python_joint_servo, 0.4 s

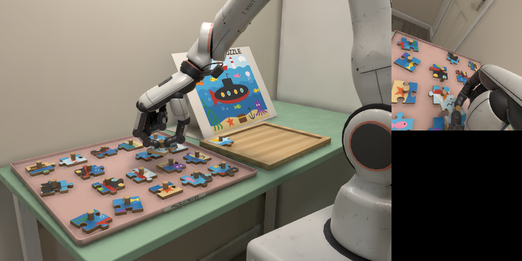R joints -1 10 117 36 53 -112, 550 142 64, 1 1 -100, 42 91 1, 0, tips 24 51 153, 26 80 156, 9 64 89, -14 60 80, -31 59 72. Torso joints 372. Base. Camera -204 538 374, 80 -53 -30, -55 -83 -1
arm.servo_j([-0.021, 0.183, 2.045, 0.623, 0.934, -1.961])
arm.gripper.move(0.000)
arm.move_thumb(0.024, 0.051, 0.153)
arm.move_index(0.026, 0.080, 0.156)
arm.move_middle(0.009, 0.064, 0.089)
arm.move_ring(-0.014, 0.060, 0.080)
arm.move_little(-0.031, 0.059, 0.072)
torso.move(0.372)
base.move(0.000, 0.000, 0.000)

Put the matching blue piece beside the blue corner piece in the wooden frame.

arm.servo_j([0.079, 0.078, 2.176, 0.744, 0.614, -1.598])
arm.move_thumb(0.025, 0.055, 0.152)
arm.move_index(0.027, 0.075, 0.154)
arm.move_middle(0.009, 0.063, 0.089)
arm.move_little(-0.030, 0.059, 0.072)
